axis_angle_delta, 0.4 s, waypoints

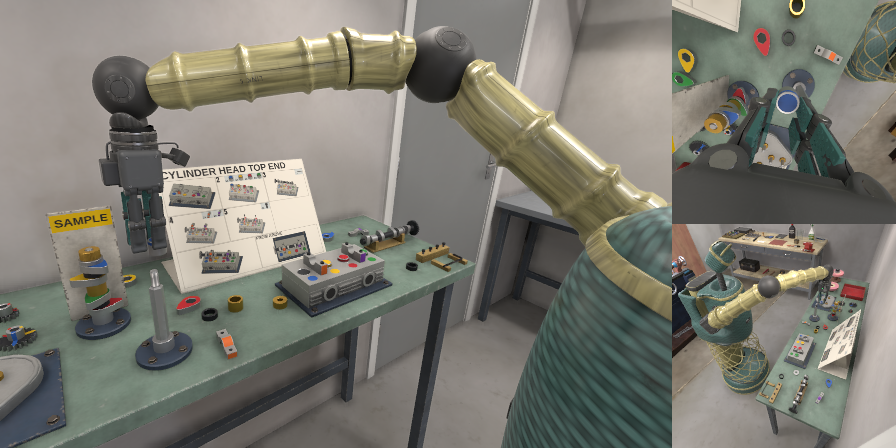R 711 312 211, 1 2 -100, -100 4 -1, 26. Base. Camera 90 432 456, 71 -61 -35, -64 -77 5

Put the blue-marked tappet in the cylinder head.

position: -1.4 -14.0 -4.2; rotation: -0.90 0.43 -0.01 0.6; gripper: 0.0
base: 0.0 0.0 0.0
